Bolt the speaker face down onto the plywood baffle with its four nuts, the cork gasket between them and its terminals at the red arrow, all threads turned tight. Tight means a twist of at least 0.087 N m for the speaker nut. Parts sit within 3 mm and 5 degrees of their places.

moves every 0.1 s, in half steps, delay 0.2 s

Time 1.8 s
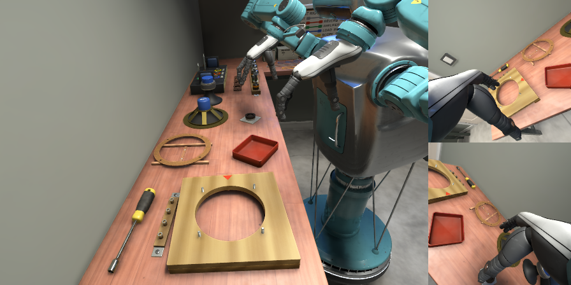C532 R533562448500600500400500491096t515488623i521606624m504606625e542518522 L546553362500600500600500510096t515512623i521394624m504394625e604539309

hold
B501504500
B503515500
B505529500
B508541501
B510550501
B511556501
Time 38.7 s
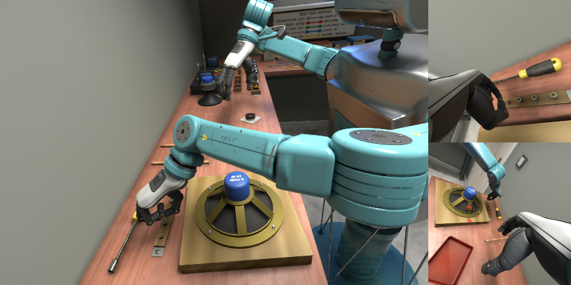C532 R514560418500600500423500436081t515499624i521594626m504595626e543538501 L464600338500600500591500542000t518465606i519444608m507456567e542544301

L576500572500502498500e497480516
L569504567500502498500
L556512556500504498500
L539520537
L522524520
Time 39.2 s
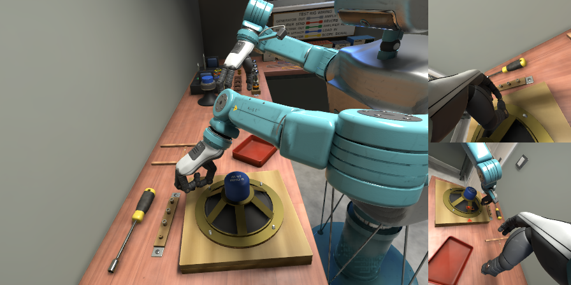C532 R514560418500600500423500436081t515499624i521594626m504595626e543539501 L483598356500600500592500540000t517465606i519444608m507456567e542539303

L509520507
L502510502
L500504500
hold
hold
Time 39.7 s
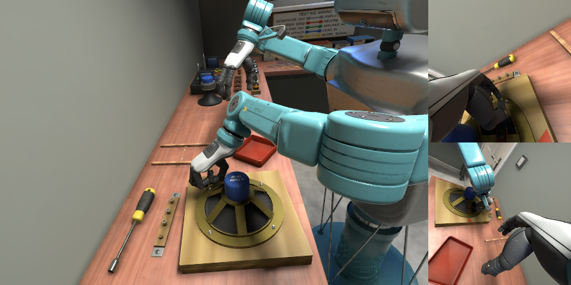C532 R513560418500600500423500436081t515499624i521594626m504595626e543539501 L488602362500600500592500539000t517465606i519444608m507456567e541541305

L500504502500496500500
L498510504500494500500
L498514504500492500500
L498512504500494500500
L500510504
L500510502
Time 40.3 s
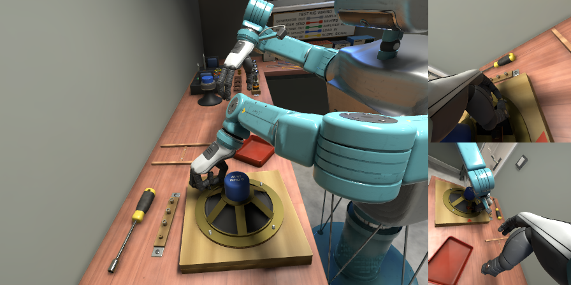C532 R514560418500600500423500436081t515499624i521594626m504595626e543539501 L488604362500600500591500542000t517465606i519444608m507456567e540542307

L500510500
L500510500
hold
L500502500
hold
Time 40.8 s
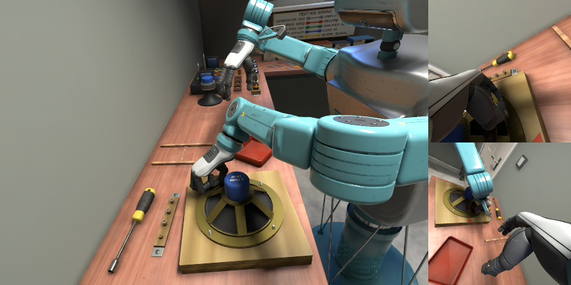C532 R514560418500600500423500436081t515499624i521594626m504595626e543539501 L488607363500600500590500544000t517465606i518444608m507456567e539544307

hold
Lt500499500i500502499
Lt500499500i500501500
Lt500501500i500499500
Lt500502500i500498500
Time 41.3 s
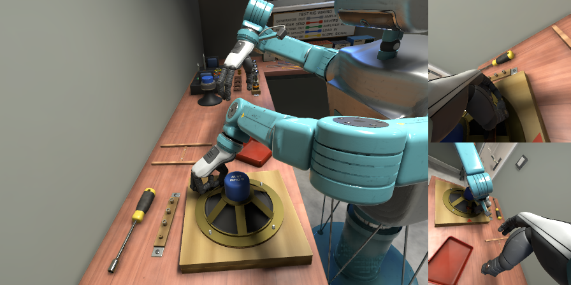C532 R514560418500600500423500436081t515499624i521594626m504595626e543539501 L488607363500600500590500543000t517465606i519444608m507456567e539544307

Lt500503501i500497500
Lt500503501i499497500
Lt500501499
Lt500499499i499498500
L500500500500492500500i500498500
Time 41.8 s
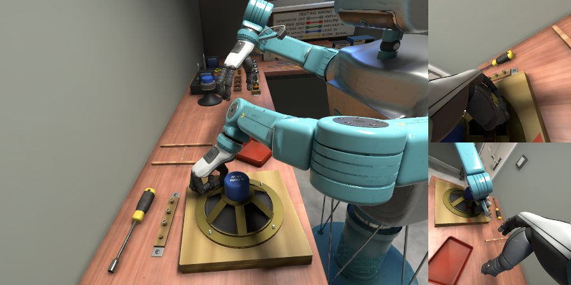C532 R514560418500600500423500436081t515499624i521594626m504595626e543539501 L488607363500600500590500543005t517469607i518441608m507456567e539544307

L500500500500480500500
L500500500500470500500m500500501
L502498502500468500500i500499500m500500502e492496529
L502498500500468500500m500500503
L500498500498468500500m500500504
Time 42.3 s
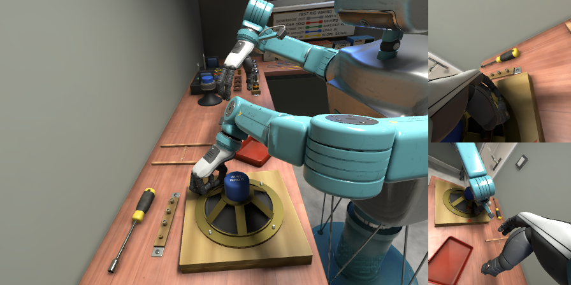C532 R514560418500600500423500436081t515499624i521594626m504595626e543539501 L488607363500600500582500557005t517468606i518439608m506456567e538545310

L500500502498476500500m500500504
L500500502500488500500m500500504
hold
hold
hold
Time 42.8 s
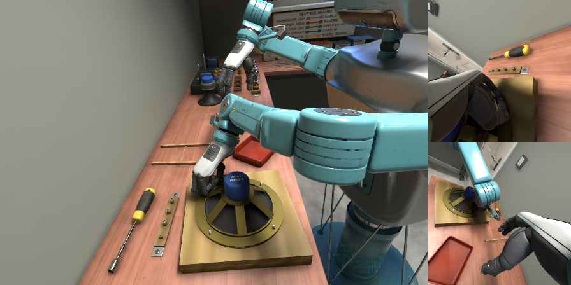C532 R514560418500600500423500436081t515499624i521594626m504595626e543539501 L488607363500600500569500572005t517468606i518438608m507456573e537545316

Lt500498501i500503500
Lt500495501i500505500
Lt500496500i500505500
Lt501502500i501505500
Lt500502499i500501499
Lt501499498i501503498m500500498
Lt500498499i500501498m500500497
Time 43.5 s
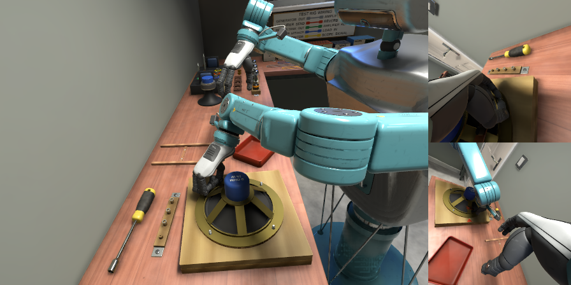C532 R514560418500600500423500436081t515499624i521594626m504595626e543539501 L488607363500600500570500572001t517465607i518442609m507456574e537545316

Li500502499m500500497
Lm500500497
hold
Lt500498499m500500498
hold
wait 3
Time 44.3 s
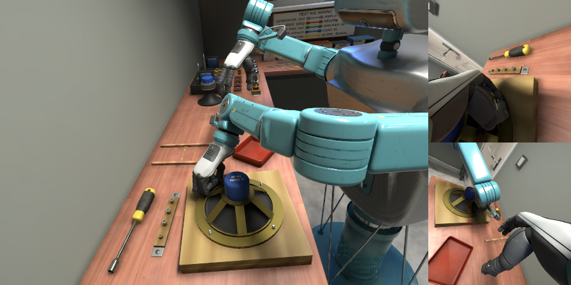C532 R514560418500600500423500436081t515499624i521594626m504595626e543539501 L488607363500600500570500572001t517465606i518443608m507456568e537545316

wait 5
Li500500499m500500501
Lt500502500i500496500m500500503
Li500495500
Lt501502500m500500503
Lm500500502
Lm500500502
Lt501500500i500501500m500499502
Lt501499500i500503500
Lt500496499i500506499
Lt500494499i501508499m500500501
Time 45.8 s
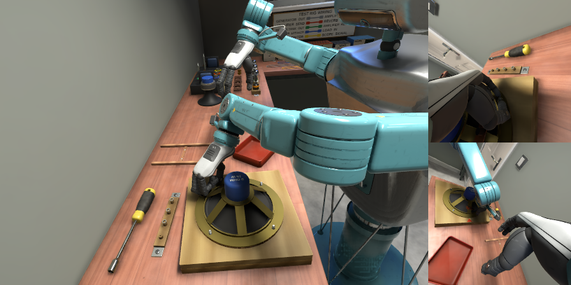C532 R514560418500600500423500436081t515499624i521594626m504595626e543539501 L488607363500600500570500572005t519467606i518438608m507456574e537545316

Lt499495499
Lt499496499i501504499m500500501
Lt498497499
Lt497496499i502504498
Lt497496499i503504498
Lt496496498i503505498m500500501
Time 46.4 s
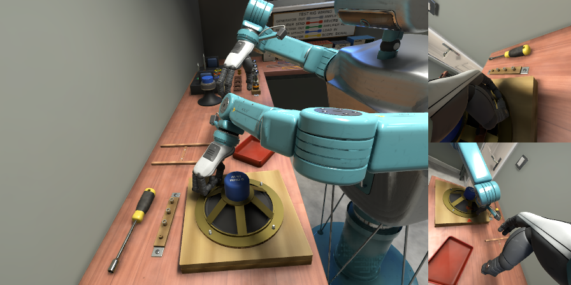C532 R514560418500600500423500436081t515499624i521594626m504595626e543539501 L488607363500600500570500572000t517464606i519443608m507456575e537545316

Lt497495498i502505498
Lt497495499
Lt498495499i500505498
Lt497500500i502500500
Lt496503500i504497500
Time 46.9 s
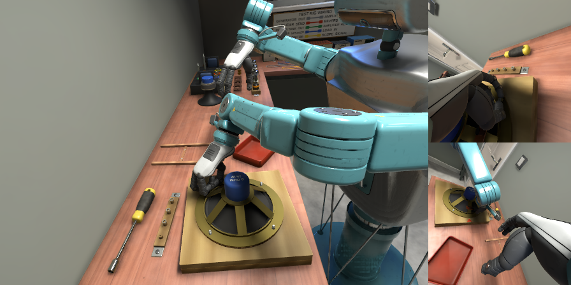C532 R514560418500600500423500436081t515499624i521594626m504595626e543539501 L488607363500600500570500572000t512463606i524445608m507456576e537545316

Lt496503500
Lt500503500i501496500
Lt505503500i496495500
Lt509503500i492496500
Lt509502500i491497500
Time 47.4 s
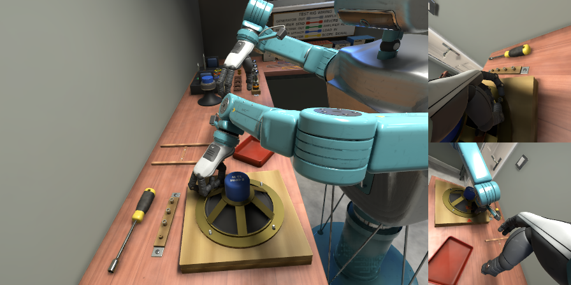C532 R513560418500600500423500436081t515499624i521594626m504595626e543539501 L488607363500600500569500572001t509465606i527442608m507456576e537545316

Lt506500500i495501500
Lt502498500i498504500
Lt500495499i500507499
Lt499495499i501507499
Lt499496499
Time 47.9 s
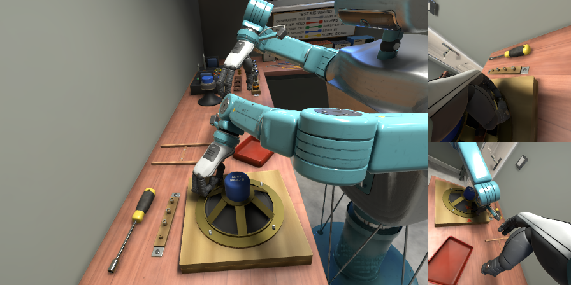C532 R514560418500600500423500436081t515499624i521594626m504595626e543539501 L488607363500600500570500572003t519466606i518441608m507456576e537545316

Lt498497499
Lt498497499i502503498
Lt497497499i502504498
Lt497496499i503504498
Lt497495499
Lt497495499i502505499
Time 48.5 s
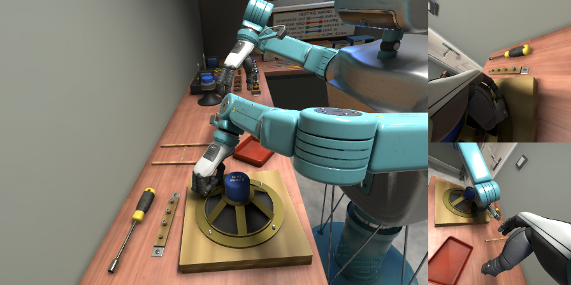C532 R514560418500600500423500436081t515499624i521594626m504595626e543539501 L488607363500600500570500572000t516464606i521444608m507456576e537545316

Lt498495499
Lt497500500i502501500
Lt496502500i503498499
Lt496503500i504497499
Lt498503500i502496500
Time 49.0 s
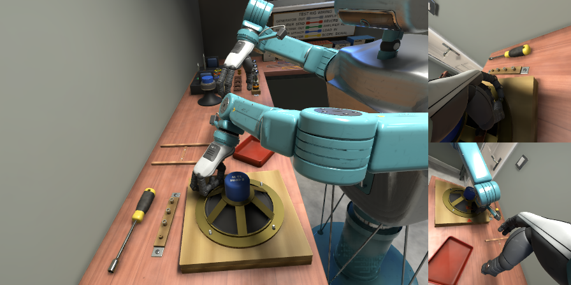C532 R514560418500600500423500436081t515499624i521594626m504595626e543539501 L488607363500600500570500572000t510462606i525445608m507456576e537545316

Lt503503500i498495500
Lt507504500i493496500
Lt510503500i491497500
Li494500500
Lt504499500i498503500
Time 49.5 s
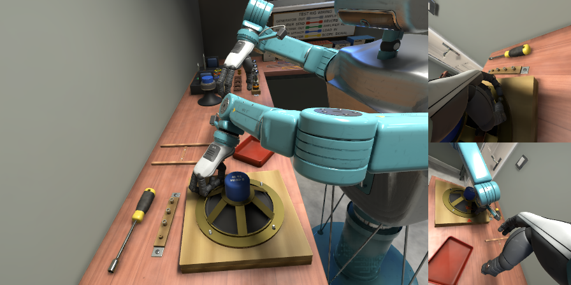C532 R514560418500600500423500436081t515499624i521594626m504595626e543539501 L488607363500600500570500572004t513467605i523439608m507456576e537545316

Lt501496499i500506499
Lt500494499i500507499
Lt499495499
Li501504499
Lt498497499
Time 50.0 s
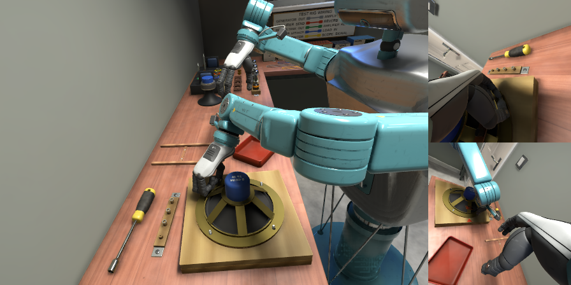C532 R514560418500600500423500436081t515499624i521594626m504595626e543539501 L488607363500600500570500572000t519465605i518443608m507456576e537545316

Lt497496499i502504498
Lt497496499i503504498
Lt496496499i503504498
Lt497495499i503505499
hold
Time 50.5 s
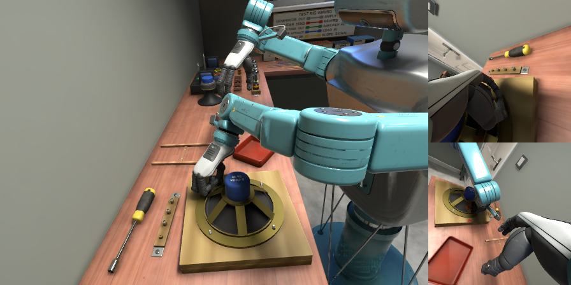C532 R514560418500600500423500436081t515499624i521594626m504595626e543539501 L488607363500600500570500572000t515463606i521444608m507456576e537545316

hold
Lt497501500i502499500
Lt495503500i504497500
Li503496500
Lt501503500i500495500
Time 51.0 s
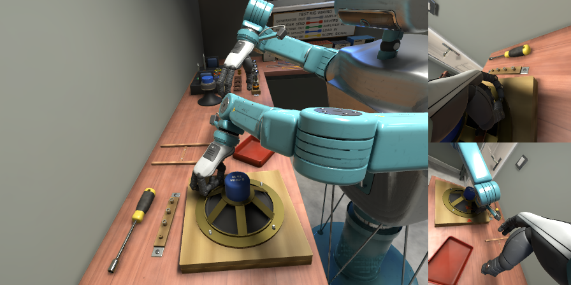C532 R514560418500600500423500436081t515499624i521594626m504595626e543539501 L488607363500600500570500572000t510462606i525445608m507456576e537545316

Lt506504500i495495500
Lt509504500i491496500
Lt508502500i492499500
Lt505500500i496502499
Lt502497500i499505499
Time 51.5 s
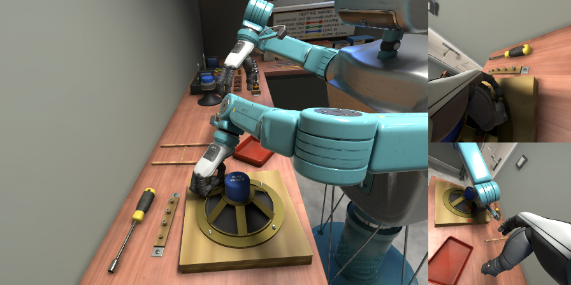C532 R514560418500600500423500436081t515499624i521594626m504595626e543539501 L488607363500600500570500572005t515467606i521438608m507456576e537545316

Lt501495499i501507499
Lt499495499i501506499
hold
Lt498496499
Lt498496498i502504498
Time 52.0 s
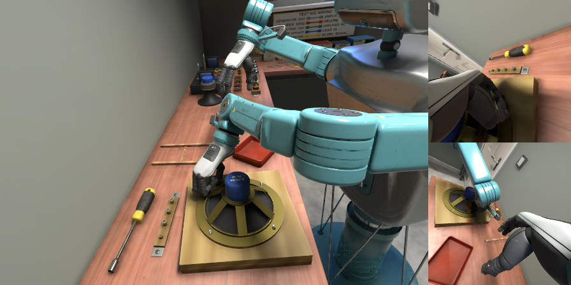C532 R514560418500600500423500436081t515499624i521594626m504595626e543539501 L488607363500600500570500572000t518465606i519443608m507456576e537545316

Lt497496498
Lt497496498i503505498
Lt497495499
Lt497495499i502505498
hold
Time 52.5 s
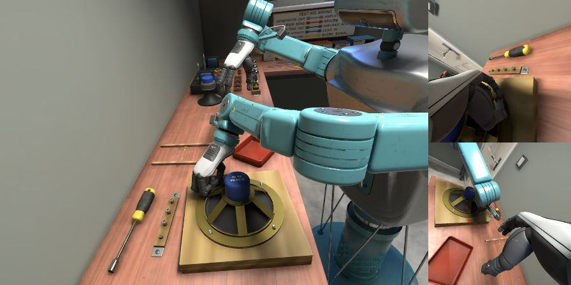C532 R514560418500600500423500436081t515499624i521594626m504595626e543539501 L488607363500600500570500572000t514463605i522444608m507456576e537545316

Lt497500500i502500500
Lt496503500i503497500
Li504496500
Lt499503500i501496500
Lt504503500i497496500
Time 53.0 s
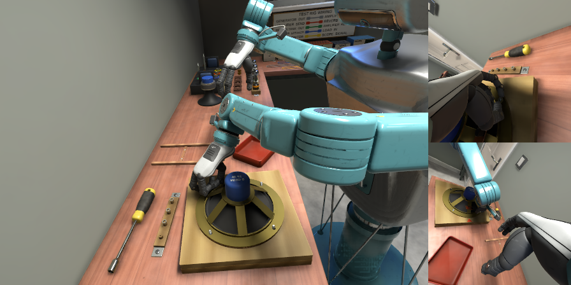C532 R514560418500600500423500436081t515499624i521594626m504595626e543539501 L488607363500600500570500572000t509463606i526444607m507456576e537545316

Lt508504500i492496500
Lt509503500i491497500
Lt506501500i494500500
Lt503498500i498504500
Lt501495499i501507499
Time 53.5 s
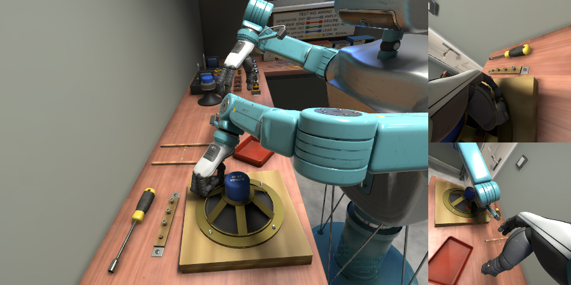C532 R514560418500600500423500436081t515499624i521594626m504595626e543539501 L488607363500600500570500572005t517467605i519438607m507456576e537545316

Lt500494499i501507499
Lt499496499
hold
Lt498496499i502504499
Lt497496498
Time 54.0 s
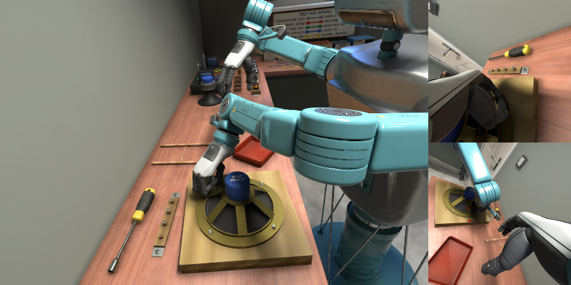C532 R514560418500600500423500436081t515499624i521594626m504595626e543539501 L488607363500600500570500572000t518465606i519443608m507456576e537545316

Lt497496498i503504498
Lt497495499i503505498
Lt497495499
Li501505498
hold
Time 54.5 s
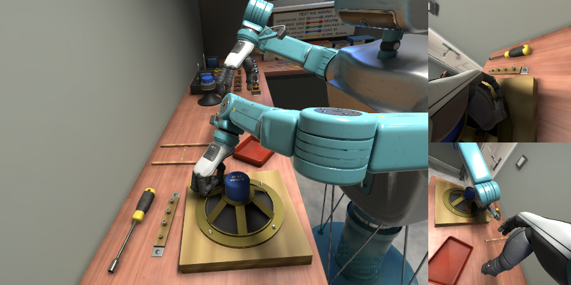C532 R514560418500600500423500436081t515499624i521594626m504595626e543539501 L488607363500600500570500572000t513463606i523445608m507456576e537545316

Lt497501500i503499500
Lt495503500i504496500
Lt497504500i503495500
Lt502504500i499495500
Lt506504500i493495500
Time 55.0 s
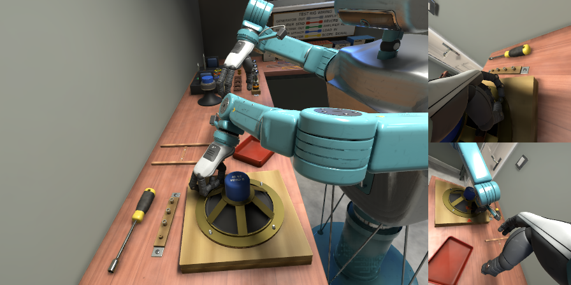C532 R514560418500600500423500436081t515499624i521594626m504595626e543539501 L488607363500600500570500572000t509463606i527444607m507456576e537545316

Lt510503500i491497500
Lt508501500i493499500
Lt505499500i497502500
Lt501496499i499506499
Lt500494499i501507499
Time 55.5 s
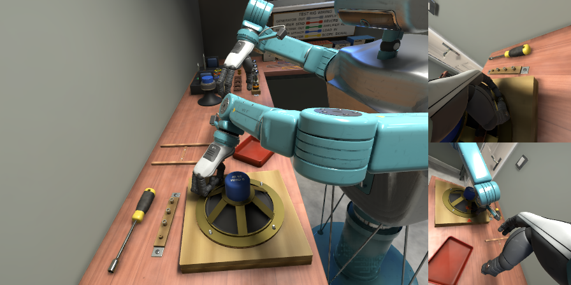C532 R514560418500600500423500436081t515499624i521594626m504595626e543539501 L488607363500600500570500572005t518467606i519438608m507456576e537545316

Lt499495499i501506499
Lt499496499
Lt498497499
Lt497496498i502504498
Li503504498
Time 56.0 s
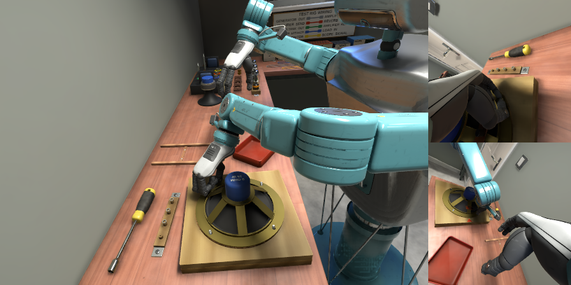C532 R514560418500600500423500436081t515499624i521594626m504595626e543539501 L488607363500600500570500572000t518464606i519443608m507456576e537545316

Lt497496499
Lt497495499i502505498
Lt497495499i502505498
hold
Lt496500500i502501500
